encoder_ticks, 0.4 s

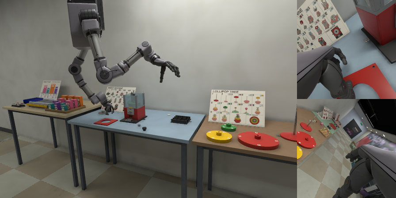R joints 5 12 122 146 92 -150, 480 -354 434, 5 -39 -92, 70 -64 31, 96, tips 15 -12 123, 26 105 124, 5 106 125, -16 106 122, -40 102 103. L joints -37 1 68 -69 -31 120, 109 323 56, -2 -3 -100, -53 -85 4, 28, tips 15 -17 108, 24 -76 109, 5 -44 75, -11 -40 66, -27 -38 59. Torso joints 775. Base. Camera 109 -1374 524, 22 96 -20, 97 -23 -4
2105,2184,3436,3710,3095,341,96,15,-12,123,26,105,124,5,106,125,-16,106,122,-40,102,103,1632,2054,2825,1260,1697,3410,28,15,-17,108,24,-76,109,5,-44,75,-11,-40,66,-27,-38,59,775,0,0,2048

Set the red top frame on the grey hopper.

2105,2185,3436,3711,3096,341,96,15,-12,123,26,105,124,5,106,125,-16,106,122,-40,102,103,1634,2053,2815,1258,1703,3419,29,15,-16,108,24,-76,109,5,-44,75,-11,-40,66,-27,-38,59,775,0,0,2048
